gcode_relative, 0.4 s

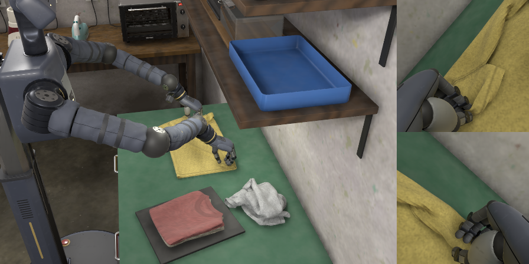R 655 -34 819, 0 0 -100, 100 1 0, 13, tips 15 33 124, 21 60 125, 4 61 125, -12 61 121, -28 64 109. L 597 262 820, 1 0 -100, -94 34 -1, 0, tips 14 -39 125, 21 -51 126, 3 -49 126, -13 -47 122, -28 -49 109. Base. Camera 297 -1311 1856, 16 81 -56, 98 -21 -2

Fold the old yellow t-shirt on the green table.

T1 G91 G1 X1.4 Y-7.1 Z-0.3 A0.0 B0.0 C0.0 S13.2
T1 M100 (middle) 1.4 0.8 -0.7
